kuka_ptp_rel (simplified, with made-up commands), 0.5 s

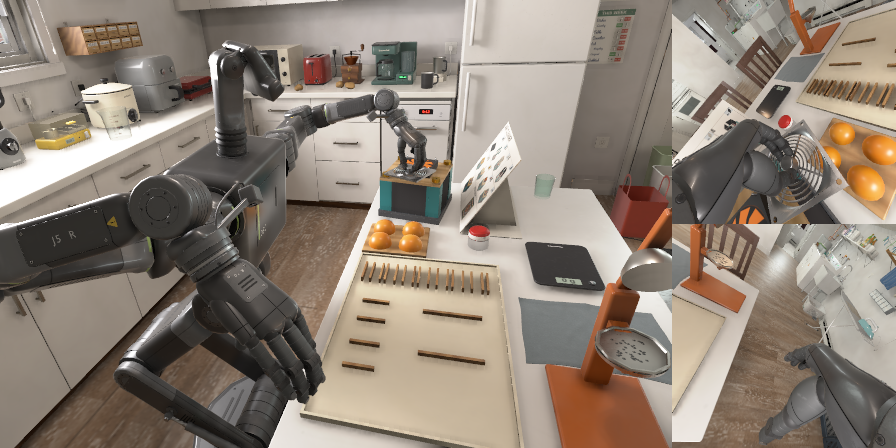R joints 71 125 -37 131 100 -73 37, 275 -456 1068, 0 0 -100, 94 -35 0, 96, tips 15 -12 123, 21 106 124, 4 106 125, -13 107 122, -28 104 102. L joints 100 97 -80 104 108 -70 -25, 393 469 972, -1 -1 -100, -86 51 0, 16, tips 16 -32 124, 24 -63 125, 6 -62 125, -10 -43 56, -22 -42 51. Torso joints 219. Base. Camera 444 -799 1452, -21 86 -47, 98 20 -6

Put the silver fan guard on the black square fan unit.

L: PTP_REL {A1 -0.92, A2 -3.38, A3 5.29, A4 -20.83, A5 -3.85, A6 -5.29, A7 -2.88}
L: GRIP(1.1)
